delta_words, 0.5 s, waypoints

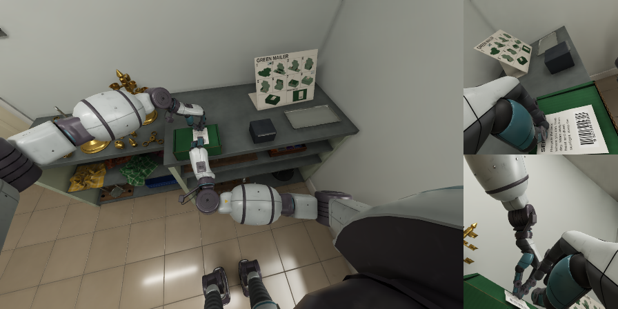R -145 553 410, -14 47 87, -8 -88 47, 16, tips 21 40 153, 30 76 155, 6 76 155. L -172 596 572, 6 100 2, -85 6 -52, 0, tips 22 -53 152, 30 -65 155, 6 -62 153. Base. Camera 693, 0 83 56, 100 0 0

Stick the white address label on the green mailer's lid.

R left 1 down 1 away 2 tipaway 0 open 1t500500500i500500500m500499500 L right 5 up 14 near 35 cw 1t500495498i499507498m500500500 B500500500
